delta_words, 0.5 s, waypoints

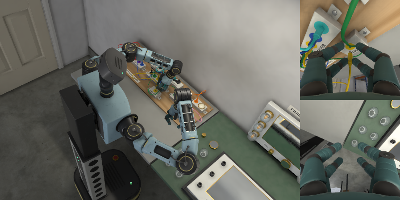R 218 1199 799, 0 100 0, 93 0 -37, 31, tips 19 -24 131, 19 24 131, -19 24 131, -19 -24 131. L 168 1416 1220, -38 92 5, -13 0 -99, 22, tips 19 19 131, 19 -19 131, -19 -11 129, -19 11 129. Base. Camera 1500, 6 79 61, 100 -7 0

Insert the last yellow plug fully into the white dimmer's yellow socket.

R right 0i500500500m500500500r500500500 L left 2 down 16 tipaway 0 open 1t500500500i500500500m500516492r500484492 B500500500
